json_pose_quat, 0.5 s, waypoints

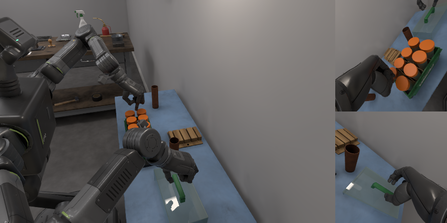R 530 -305 138, 0 0 -100, 100 3 0, 34, tips 15 22 124, 24 71 125, 6 71 125, -10 40 66, -21 39 60. L 446 76 169, 0 0 -100, -91 42 0, 0, tips 21 -44 80, 17 -51 125, 6 -44 74, -10 -40 66, -22 -39 60. Base. Camera 398 -667 659, 21 79 -57, 97 -26 0
{"right": {"position": [0.530, -0.305, 0.138], "rotation": [0.002, 0.695, 0.719, -0.001], "gripper": 0.034, "thumb": [0.015, 0.022, 0.124], "index": [0.024, 0.071, 0.125], "middle": [0.006, 0.071, 0.125], "ring": [-0.010, 0.040, 0.066], "little": [-0.021, 0.039, 0.060]}, "left": {"position": [0.446, 0.076, 0.169], "rotation": [0.001, 0.541, -0.841, -0.001], "gripper": 0.000, "thumb": [0.021, -0.044, 0.080], "index": [0.017, -0.051, 0.125], "middle": [0.006, -0.044, 0.074], "ring": [-0.010, -0.040, 0.066], "little": [-0.022, -0.039, 0.060]}, "base": [0.000, 0.000, 0.000]}

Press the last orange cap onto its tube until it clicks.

{"right": {"middle": [0.006, 0.072, 0.126], "ring": [-0.010, 0.040, 0.067]}, "left": {"position": [0.473, 0.075, 0.145], "rotation": [-0.003, 0.541, -0.841, 0.001], "thumb": [0.022, -0.044, 0.080], "index": [0.018, -0.047, 0.124], "middle": [0.006, -0.044, 0.075]}}
